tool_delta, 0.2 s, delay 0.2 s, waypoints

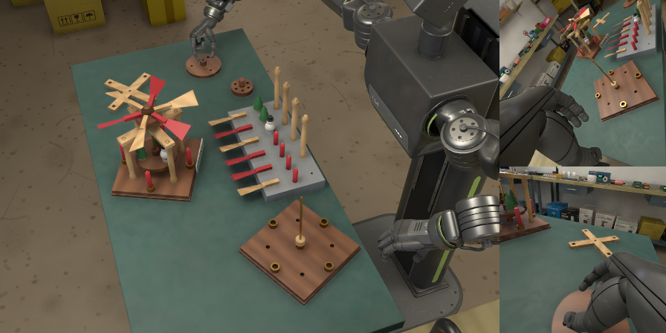R -154 1174 1472, 17 82 -55, -96 -1 -30, 20, tips 13 17 104, 12 62 106, 5 36 62, -9 34 55, -18 33 50. L 278 968 624, 0 100 0, 90 0 -43, 36, tips 12 -15 104, 18 -63 105, 3 -64 105, -10 -64 102, -23 -66 92. Base. Camera 1233, -1 75 66, 100 1 0

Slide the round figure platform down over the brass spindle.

R461500484494500510499t500500500i500500500m500500500r500501499l500500500 L499500500500500500501t500500500i500500500m500499500r500499500l500499500 B500500500
